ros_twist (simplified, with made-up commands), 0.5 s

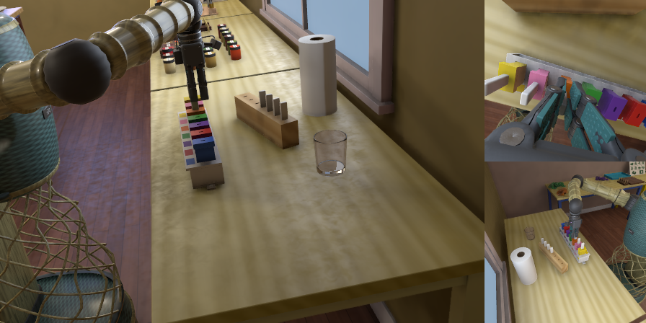R 652 -44 157, 0 0 -100, 16 -99 0, 10. Camera 802 -1383 604, -3 89 -45, 99 -2 -11

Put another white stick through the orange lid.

twist: {linear: {x: -0.002, y: 0.002, z: -0.001}, angular: {x: 0.00, y: 0.00, z: 0.00}}
gripper: {position: 0.029}
